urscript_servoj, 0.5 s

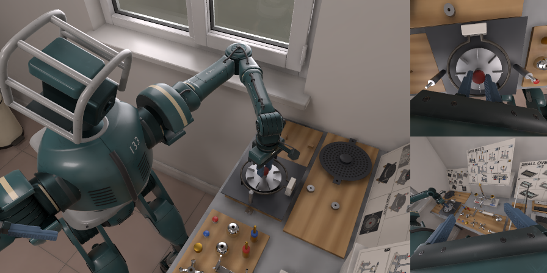R joints 120 88 -61 123 -50 74 9, 316 -243 458, 56 68 -47, 73 -67 -10, 110. L joints 62 95 -63 131 91 -88 -147, 296 381 101, -1 1 -100, -6 -100 -1, 27. Torso joints 374. Base. Camera 672 -185 994, -51 45 -74, 70 71 -6
servoj([2.0954, 1.5391, -1.0587, 2.1442, -0.8709, 1.2844, 0.1549]) # right
rq_move(0) # right
servoj([1.0829, 1.6662, -1.1057, 2.2852, 1.5871, -1.5383, -2.5674]) # left
rq_move(193) # left
set_torso([0.374])
set_base([0.000, 0.000, 0.0000])

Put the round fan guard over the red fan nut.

servoj([1.0874, 1.6674, -1.0991, 2.2844, 1.5985, -1.5436, -2.5815]) # left
rq_move(153) # left
